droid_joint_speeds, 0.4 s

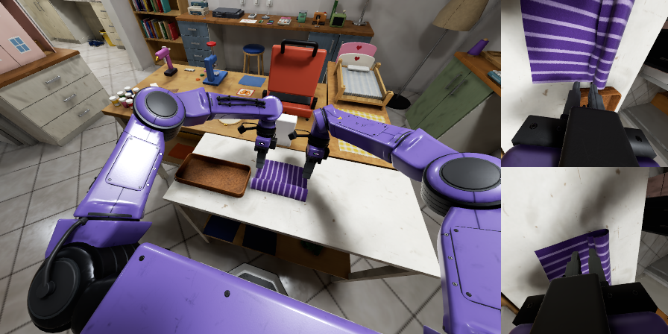R joints 104 8 55 60 101 106 -86, 533 -71 69, -37 -1 -93, -93 -2 37, 18. L joints 109 15 51 68 -13 -101 -20, 525 111 70, -37 -1 -93, -93 -3 37, 18. Torso joints 668. Base. Camera 120 23 596, 57 18 -80, 31 -95 0

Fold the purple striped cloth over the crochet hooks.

[-0.02, 0.08, 0.06, 0.15, -0.22, -0.75, 0.48, 0.77, 0.00, 0.02, -0.02, 0.08, -0.77, 0.73, -0.14, 0.76, -0.001, 0.000, 0.000, 0.000]
